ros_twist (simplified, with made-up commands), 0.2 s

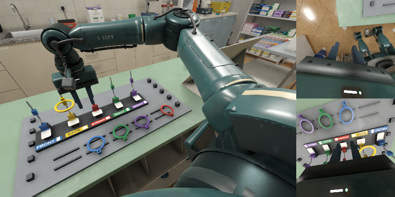R 485 -131 163, 1 0 -100, 18 98 0, 29. L 360 280 249, 0 0 -100, -50 -87 0, 40. Base. Head -43 40. Camera 91 -58 465, 56 -52 -64, -68 -73 0

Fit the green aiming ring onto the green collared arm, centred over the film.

right_twist: {linear: {x: -0.206, y: -0.091, z: -0.134}, angular: {x: 0.00, y: 0.00, z: 0.00}}
right_gripper: {position: 0.029}
left_twist: {linear: {x: 0.000, y: 0.000, z: 0.000}, angular: {x: 0.00, y: 0.00, z: 0.00}}
left_gripper: {position: 0.040}
cmd_vel: {linear: {x: 0.000, y: 0.000}, angular: {z: 0.00}}
head: {pan: 0.00, tilt: 0.00}
